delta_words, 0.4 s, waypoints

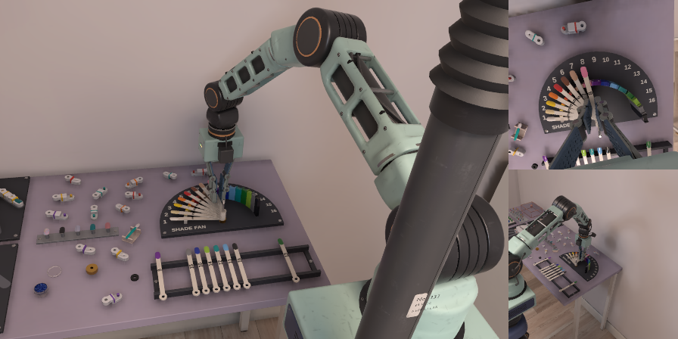R -23 786 982, 0 100 0, 94 0 34, 9. Base. Camera 1626, 5 58 81, 100 -9 0

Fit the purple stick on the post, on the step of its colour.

R left 1 up 2 open 14
